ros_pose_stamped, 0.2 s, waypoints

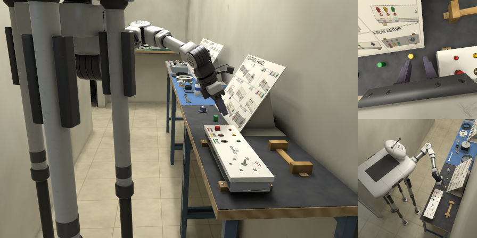R 437 -411 96, 20 -43 -88, -90 -43 0, 31. Base. Camera -611 -528 405, 91 25 -32, 27 -96 3
pose: {position: {x: 0.4367, y: -0.4111, z: 0.0961}, orientation: {x: 0.820, y: -0.516, z: 0.207, w: 0.134}}
gripper: {position: 0.0314}
base: {forward: 0.0000, left: 0.0000, turn_left: 0.000}

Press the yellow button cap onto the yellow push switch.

pose: {position: {x: 0.4602, y: -0.4127, z: 0.0830}, orientation: {x: 0.833, y: -0.495, z: 0.211, w: 0.128}}
